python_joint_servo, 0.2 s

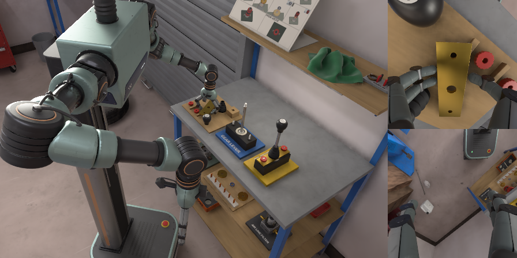R joints -17 112 121 -80 64 122, 394 -407 380, 0 0 -100, 0 100 0, 126, tips 0 -75 146, 12 74 147, -12 74 147. L joints -14 40 78 46 -70 -23, 310 484 17, -4 -8 -100, -97 23 2, 54, tips 0 36 134, 12 -34 134, -12 -35 135. Torso joints 941. Base. Camera 495 -892 1152, -13 72 -68, 98 20 2
right.servo_j([-0.295, 1.960, 2.114, -1.391, 1.120, 2.131])
right.gripper.move(0.126)
right.move_thumb(0.000, -0.075, 0.146)
right.move_index(0.012, 0.074, 0.147)
right.move_middle(-0.012, 0.074, 0.147)
left.servo_j([-0.239, 0.690, 1.362, 0.810, -1.222, -0.400])
left.gripper.move(0.054)
left.move_thumb(0.000, 0.036, 0.134)
left.move_index(0.012, -0.034, 0.134)
left.move_middle(-0.012, -0.035, 0.135)
torso.move(0.941)
base.move(0.000, 0.000, 0.000)

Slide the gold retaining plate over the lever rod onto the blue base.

right.servo_j([-0.294, 1.959, 2.114, -1.392, 1.120, 2.131])
left.servo_j([-0.236, 0.688, 1.358, 0.809, -1.223, -0.403])
left.gripper.move(0.045)
left.move_thumb(0.000, 0.032, 0.129)
left.move_index(0.012, -0.030, 0.130)
left.move_middle(-0.012, -0.031, 0.131)
